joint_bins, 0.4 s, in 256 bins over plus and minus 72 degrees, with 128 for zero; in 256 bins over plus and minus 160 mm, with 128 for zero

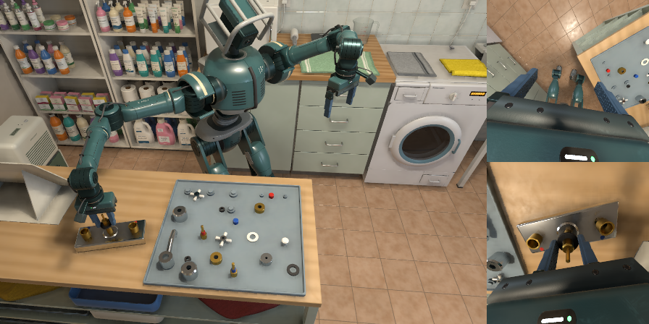R joints 81 107 -84 73 93 -89 -2, 215 -713 952, -1 1 -100, -52 -85 0, 38. L joints 122 18 -96 69 -63 105 -127, 494 86 1192, 0 0 -100, 0 -100 0, 110. Torso joints 380. Base. Camera 1041 -785 1837, -57 46 -68, 64 77 -2

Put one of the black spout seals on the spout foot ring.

126 127 120 128 132 137 128 56 128 128 128 128 128 128 128 255 128 128 128 128
